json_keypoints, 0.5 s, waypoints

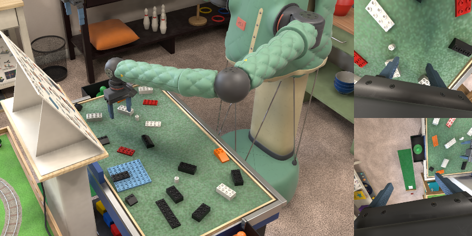R 774 -411 370, 0 0 -100, 0 100 0, 110. L 778 -80 72, 0 0 -100, 100 0 0, 70. Base. Camera 1488 1254 1198, -48 -63 -61, -80 60 1
{"right": {"points": [774.4, -411.3, 489.8, 774.1, -476.3, 369.8, 774.1, -346.3, 369.8]}, "left": {"points": [778.0, -80.2, 192.0, 823.0, -79.7, 72.0, 732.6, -79.7, 72.1]}, "base": [0.0, 0.0, 0.000]}

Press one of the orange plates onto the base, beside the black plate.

{"right": {"points": [774.6, -411.2, 489.8, 774.2, -476.2, 369.8, 774.2, -346.2, 369.8]}, "left": {"points": [687.2, -225.6, 181.7, 732.3, -220.4, 61.8, 642.5, -230.9, 61.7]}, "base": [0.2, -0.1, 0.000]}
